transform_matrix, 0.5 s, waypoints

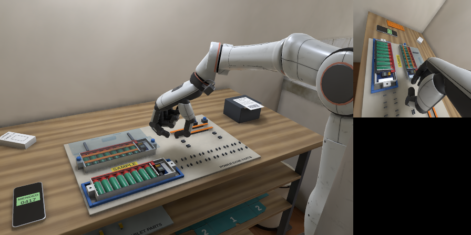R 540 191 899, -4 -4 -100, 43 90 -5, 2, tips 24 50 155, 25 85 157, 9 62 105, -14 57 94, -30 55 85. Base. Camera -213 385 1360, 86 -23 -45, -24 -97 4
matrix: -0.902 0.430 -0.037 0.540 0.431 0.901 -0.040 0.191 0.016 -0.052 -0.998 0.899; gripper: 0.002; thumb: 0.024 0.050 0.155; index: 0.025 0.085 0.157; middle: 0.009 0.062 0.105; ring: -0.014 0.057 0.094; little: -0.030 0.055 0.085
base: 0.000 0.000 0.000

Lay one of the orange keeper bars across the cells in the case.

matrix: -0.737 0.674 -0.043 0.583 0.675 0.736 -0.051 0.162 -0.003 -0.066 -0.998 0.917; thumb: 0.024 0.049 0.155; index: 0.025 0.084 0.157; ring: -0.015 0.057 0.094
